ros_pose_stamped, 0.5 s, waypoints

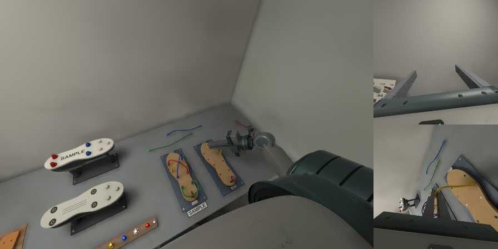R 433 -338 963, 61 52 -60, -53 -30 -79, 9. L 430 511 1355, 99 -9 -7, -7 -96 28, 128. Base. Head -27 49. Camera 121 -35 1602, 59 -30 -75, -45 -89 0
right_pose: {position: {x: 0.4330, y: -0.3385, z: 0.9626}, orientation: {x: -0.789, y: 0.421, z: -0.163, w: 0.417}}
right_gripper: {position: 0.0085}
left_pose: {position: {x: 0.4297, y: 0.5108, z: 1.3549}, orientation: {x: 0.728, y: 0.072, z: 0.669, w: 0.128}}
left_gripper: {position: 0.1280}
base: {forward: 0.0000, left: 0.0000, turn_left: 0.000}
head: {pan: -0.469, tilt: 0.847}

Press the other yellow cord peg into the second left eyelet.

right_pose: {position: {x: 0.4187, y: -0.3319, z: 0.9333}, orientation: {x: -0.892, y: 0.285, z: -0.254, w: 0.242}}
right_gripper: {position: 0.0000}
left_pose: {position: {x: 0.4293, y: 0.5108, z: 1.3550}, orientation: {x: 0.728, y: 0.072, z: 0.670, w: 0.128}}
base: {forward: 0.0001, left: 0.0000, turn_left: 0.000}
